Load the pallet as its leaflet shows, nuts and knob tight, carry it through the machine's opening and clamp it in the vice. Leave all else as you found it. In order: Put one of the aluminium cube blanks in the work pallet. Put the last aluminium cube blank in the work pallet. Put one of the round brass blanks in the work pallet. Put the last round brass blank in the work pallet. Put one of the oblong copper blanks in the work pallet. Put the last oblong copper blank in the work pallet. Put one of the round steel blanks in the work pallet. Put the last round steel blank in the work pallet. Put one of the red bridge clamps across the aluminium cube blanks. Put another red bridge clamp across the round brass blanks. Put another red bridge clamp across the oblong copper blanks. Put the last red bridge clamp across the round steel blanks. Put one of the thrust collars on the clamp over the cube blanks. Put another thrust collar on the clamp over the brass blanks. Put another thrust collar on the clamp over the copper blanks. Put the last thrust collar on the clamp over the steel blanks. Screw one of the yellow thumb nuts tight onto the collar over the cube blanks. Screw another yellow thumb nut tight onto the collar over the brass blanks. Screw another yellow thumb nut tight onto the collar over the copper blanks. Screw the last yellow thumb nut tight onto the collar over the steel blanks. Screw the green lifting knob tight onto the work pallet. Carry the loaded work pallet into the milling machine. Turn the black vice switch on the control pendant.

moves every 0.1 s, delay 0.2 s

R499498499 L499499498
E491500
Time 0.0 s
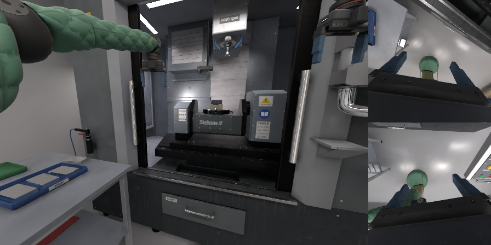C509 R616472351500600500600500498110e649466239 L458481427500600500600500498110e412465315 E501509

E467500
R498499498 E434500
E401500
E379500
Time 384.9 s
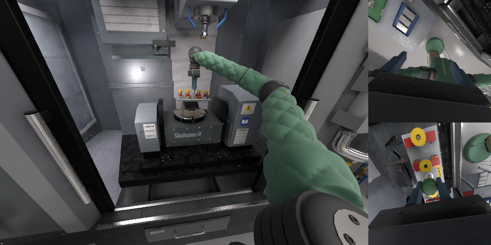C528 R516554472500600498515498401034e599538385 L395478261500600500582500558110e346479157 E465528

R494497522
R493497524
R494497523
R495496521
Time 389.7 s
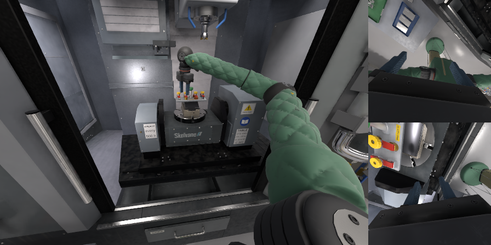C528 R498556446498599513567511427047e606539384 L395478262500600500582500558110e347478158 E465528

R476502449504482501500
R475502450504482500500
R475503449503482500500
R475503448503482500495
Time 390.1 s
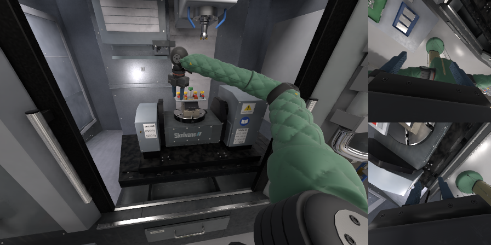C528 R488557425493598519584516448042e609539383 L395478262500600500582500558110e346478159 E465528

R476502449504482500500e489496505
R476502448504482500500e486495506
R476502448504482500500e484495507
R476503449504482500495e481496508
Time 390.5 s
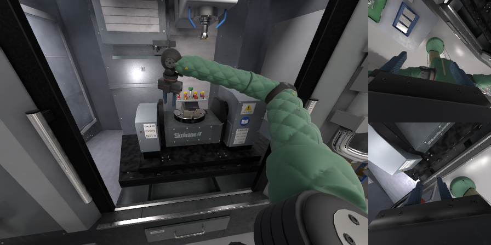C528 R477559401487597523596518477037e606538384 L395478262500600500582500558110e347478159 E465528

R475502448504482500500e478494509
R476502449504482500500
R476502449504482500500
R477503449504482501495
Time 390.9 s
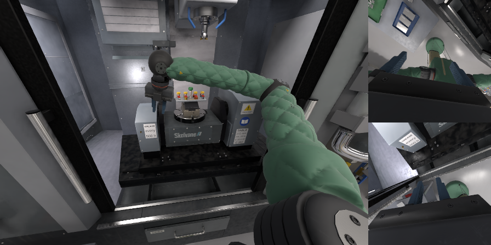C528 R468560382482595525598519500032e600536386 L395478262500600500582500558110e347478159 E465528

R477503449503482501500e469494509
R481501457503485500500e471492508
R490500477
R498499493500498500500
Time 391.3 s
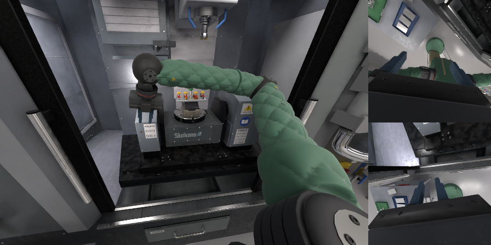C528 R457562359475593525594518530027e586532391 L395478262500600500582500558110e347478159 E465528

hold
R503499500
hold
hold
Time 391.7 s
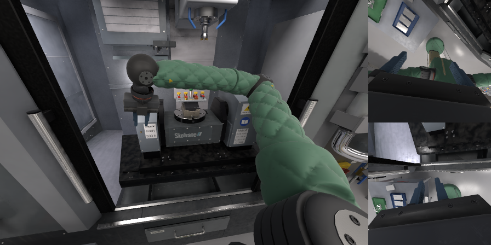C528 R456562357474593525593518531027e585532391 L395478262500600500582500558110e347478159 E465528

R502499500
R502500500
hold
hold
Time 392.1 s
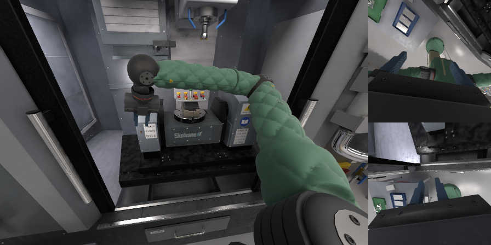C528 R457562358474593524593518531027e585532391 L395478262500600500582500558110e347478159 E465528

hold
E507501
E529504
E561509
E591514
E605517
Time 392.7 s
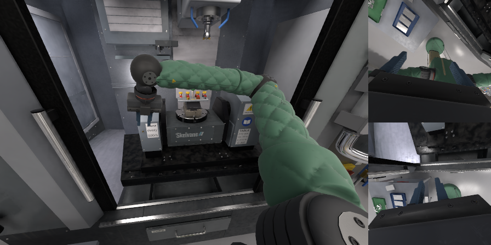C528 R461562359475593525594518528027e591532388 L396478266500600500583500555110e345478164 E467528

E595515
E567511
hold
hold
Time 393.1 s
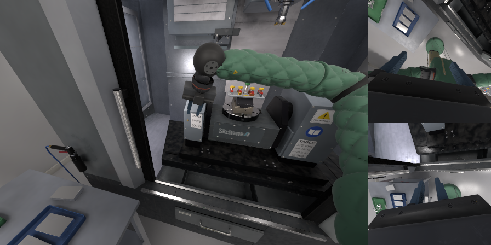C532 R521561363488593534597518485027e651531334 L422476307500600500599500514110e333477237 E492532

hold
hold
hold
hold
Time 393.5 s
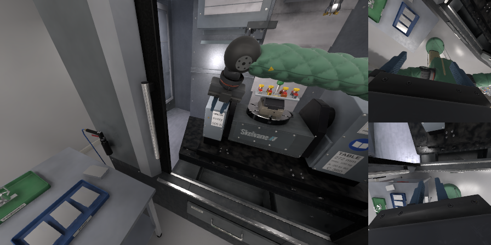C533 R532560361491593534596518477027e659530321 L429476313500600500600500506110e334476251 E497533

hold
B497502499
B490506497
B480511494
B471516491
B463521488
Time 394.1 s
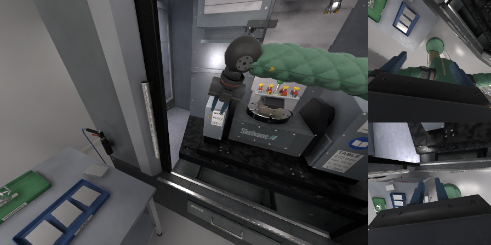C534 R532561360491594534596518477027e659530319 L429476312500600500600500506110e333476248 E497533

B457524486
B449528483
B445531482
B442533481
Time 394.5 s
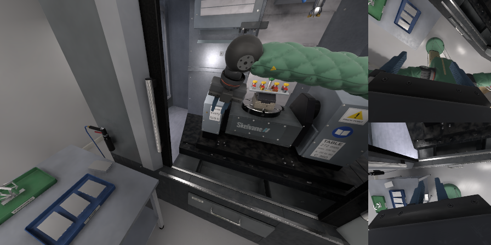C533 R532560360491593535596518477027e660530324 L429476311500600500600500506110e334476251 E497533

B440534480
B440534480
B444531482
B446530483
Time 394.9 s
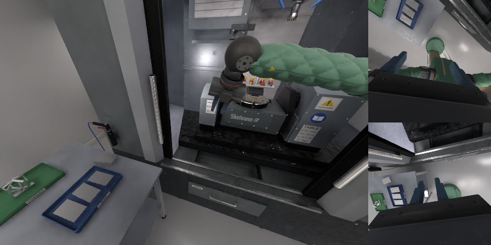C533 R532560361491593535596518477027e659530321 L429476313500600500600500506110e334476251 E497533

B453527485
B458524486
B466519489
B475514492
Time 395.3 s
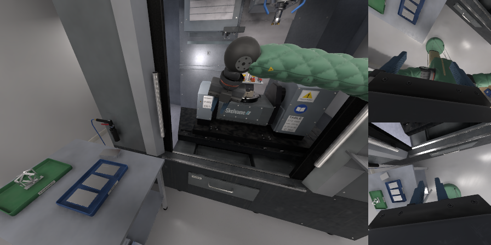C533 R532560362491593534596518477027e660531326 L429476314500600500600500506110e336476254 E497533

B483509494
hold
B498498499
B500493498
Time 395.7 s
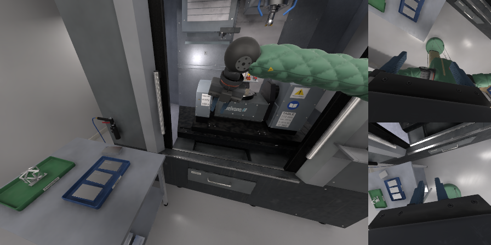C533 R533560363491593535596518477027e660531323 L430476314501600500600499506110e336476254 E497533

B500489495
B499484493
B498478491
B497474490
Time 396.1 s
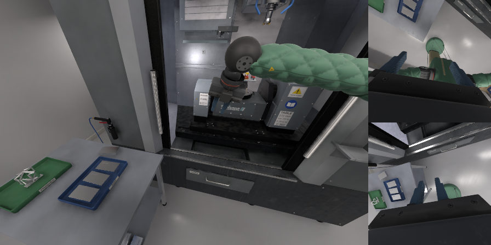C533 R533561361491594534596517477027e661530320 L430476313501600500600499506110e336476250 E497533

B497470488
B496465485
B496461483
B496458483
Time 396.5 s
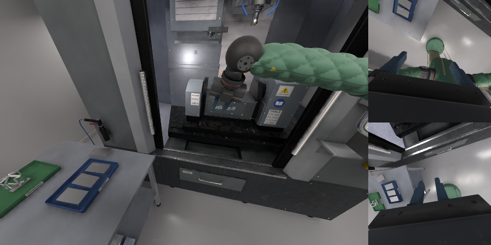C533 R533560361491593535596517477027e661531321 L430476313501600500600499506110e336476252 E497533

B495453481
B494452480
B493447478
B493445477
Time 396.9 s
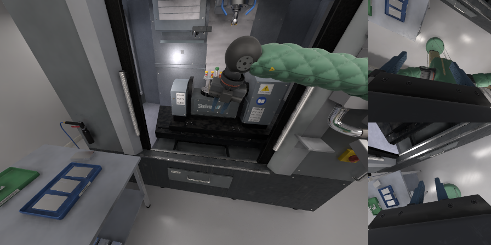C533 R533561361491594534596517477027e660530320 L429476313501600500600499506110e335476250 E497533

B493442475
B493440475
B493440475
B492437474
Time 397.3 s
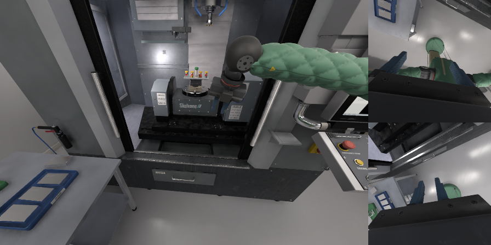C533 R533560361491593534596518477027e660530321 L430476313500600500600500506110e335476251 E497533

B492438474
B492436473
B492437473
B492436473
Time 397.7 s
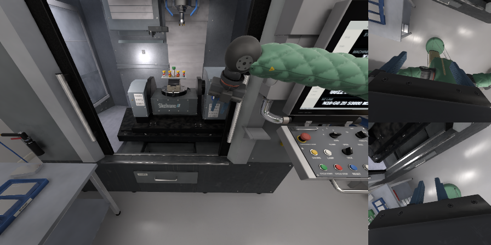C533 R532560361491593534596518477027e655530322 L429476313500600500600500506110e331476249 E497533

B492437474
B492439475
B492439475
B493443476
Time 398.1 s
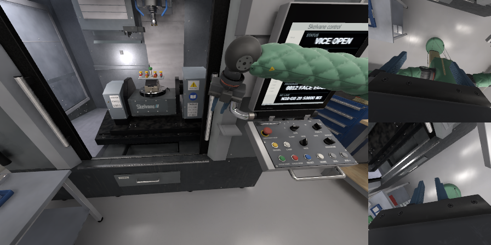C533 R532560361491593534596518477027e654530323 L429476313500600500600500506110e330476249 E497533

B493444476
B494446477
B494450479
B494453481
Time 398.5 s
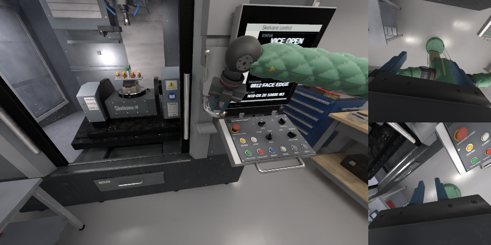C533 R532560361491593534596518477027e659530321 L429476313500600500600500506110e334476251 E497533

B495455482
B496461484
B496464484
B496468486
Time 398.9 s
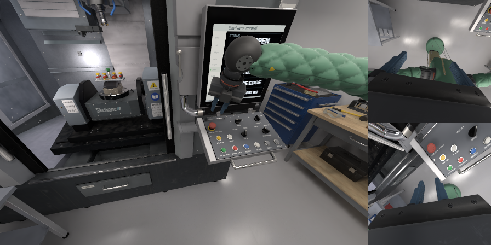C533 R532560361491593534596518477027e658530321 L429476313500600500600500506110e333476251 E497533

B497472489
B497477491
B498482492
B499486494
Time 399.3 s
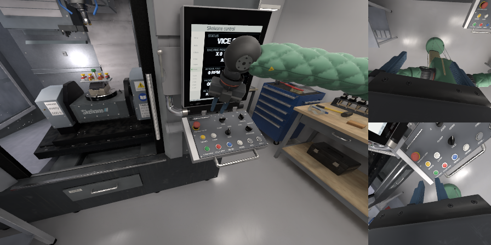C533 R532561361491593534596518477027e658530321 L429476313500600500600500506110e333476251 E497533

B499491497
B499496499
hold
hold
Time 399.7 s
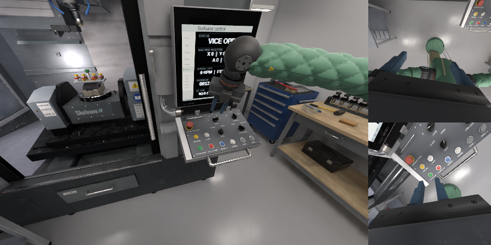C533 R532561361491593534596518477027e658530322 L429476313500600500600500506110e333476251 E497533

hold
hold
hold
R510514509
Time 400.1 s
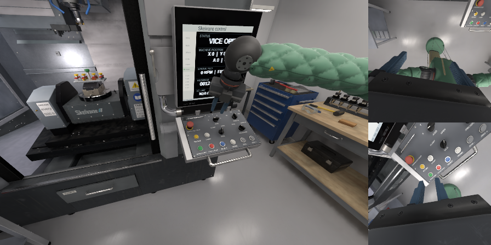C533 R533560361491593534596518477027e660530321 L429476313500600500600500506110e335476251 E497533

R518529519
R522535523
R522536523
R522536524e512521490
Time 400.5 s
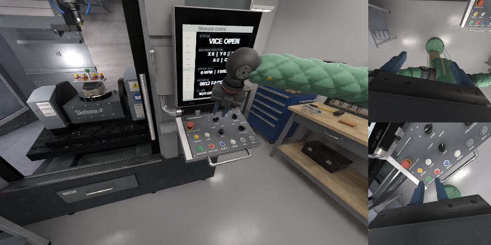C533 R538571368491594534596518477027e664538319 L429476313500600500600500506110e334476251 E497533

R521535523e509517491
R520534522
R519534522
R520535523501500500500
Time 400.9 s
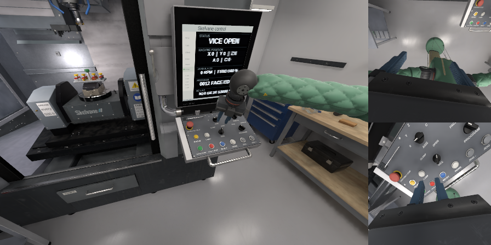C533 R546585377491594534596518477027e667544314 L429476313500600500600500506110e334476251 E497533

R519533522
R512520513
hold
hold
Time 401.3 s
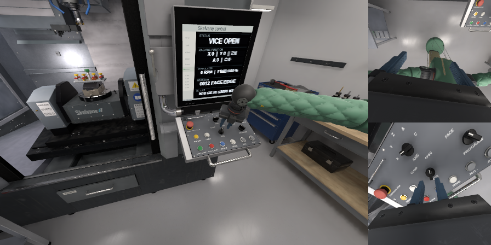C533 R554600388491593534596518477027e671552310 L429476313500600500600500506110e334476251 E497533

hold
hold
hold
R499498500
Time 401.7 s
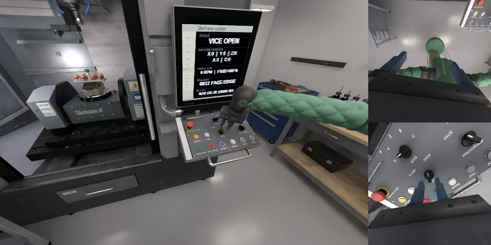C533 R554600388491593535596518477027e671552310 L429476313500600500600500506110e334476251 E497533

hold
hold
hold
hold
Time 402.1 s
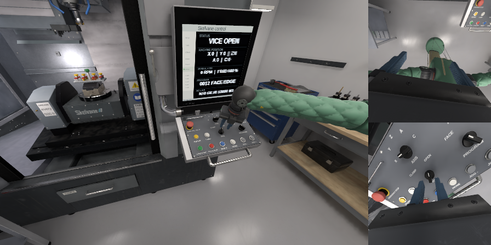C533 R554600388491593535596518477027e671552311 L429476313500600500600500506110e334476251 E497533

R498510503
R497521507500499500500
R497523508
R498518506e494505508
R498509503
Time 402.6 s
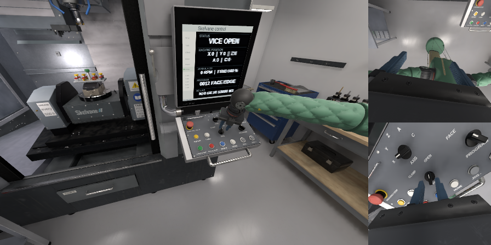C533 R553606390491593534596518478027e670555313 L429476313500600500600500506110e334476251 E497533

R499501499
hold
R500498498500500500473
hold
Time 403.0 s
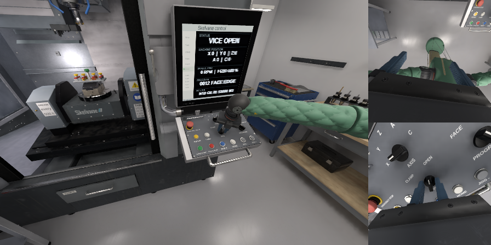C533 R553609391491593535596518478027e670555313 L429476313500600500600500506110e334476250 E497533

hold
hold
hold
hold
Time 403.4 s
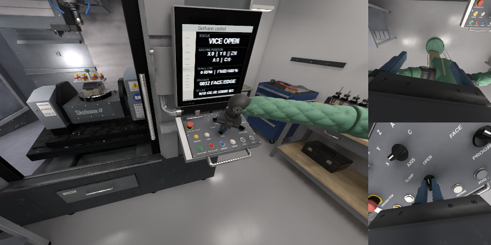C533 R553609392491593534596518478009e669555313 L429476313500600500600500506110e334476251 E497533

R499499499501498500500
R499499499502487495500
R499499499503474491500
R499499499503469489500
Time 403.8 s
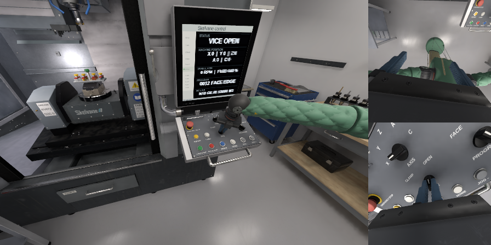C533 R553609391491593535597517481009e669555313 L429476313500600500600500506110e334476251 E497533

R499499499504468488500
R499499499504467488500e496495504
R499499499503468488500
R500499499503468488500
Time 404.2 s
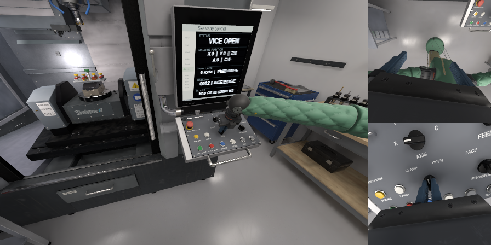C533 R553609392490593535594497533009e669553313 L429475313500600500600500506110e334476251 E497533

R500499499503470489500
R500499499502481493500
hold
hold
